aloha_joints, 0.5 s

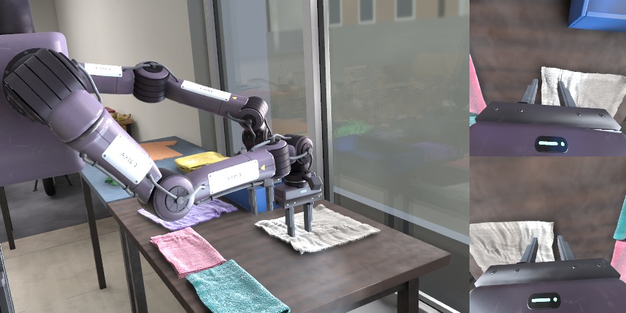R joints 35 -6 -8 61 -4 -96 -76, 615 -123 61, 0 0 -100, -100 0 0, 40. L joints 83 -4 -120 36 -66 19 45, 613 62 61, 0 0 -100, 100 -1 0, 40. Torso joints 788. Base. Camera 6 -1051 544, 42 87 -25, 89 -45 -8
[1.456, -0.062, -2.093, 0.620, -1.158, 0.339, 0.777, 0.36, 0.607, -0.106, -0.140, 1.061, -0.068, -1.674, -1.325, 0.36, 0.788, 0.000, 0.000, 0.000]

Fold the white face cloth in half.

[1.435, -0.121, -2.131, 0.511, -1.156, 0.388, 0.748, 0.36, 0.628, -0.105, -0.135, 1.027, -0.069, -1.656, -1.327, 0.36, 0.788, 0.000, 0.000, 0.000]
